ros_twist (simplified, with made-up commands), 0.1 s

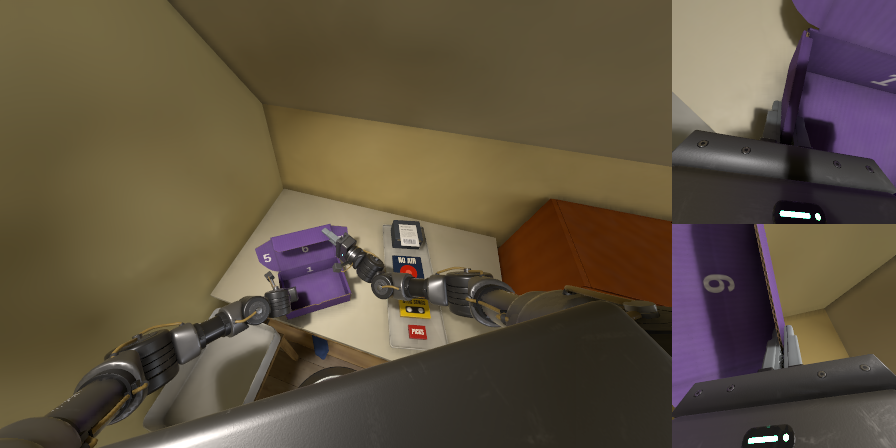R 610 -99 212, 83 55 6, -6 -2 100, 3. L 494 100 22, 48 3 -87, 6 -100 0, 9. Base. Camera 121 -20 876, 61 -15 -78, -24 -97 0

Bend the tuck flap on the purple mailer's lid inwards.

right_twist: {linear: {x: -0.064, y: -0.007, z: 0.074}, angular: {x: -0.02, y: 0.81, z: 0.20}}
right_gripper: {position: 0.000}
left_twist: {linear: {x: 0.000, y: 0.000, z: 0.000}, angular: {x: 0.00, y: 0.00, z: 0.00}}
left_gripper: {position: 0.008}
cmd_vel: {linear: {x: 0.000, y: 0.000}, angular: {z: 0.00}}
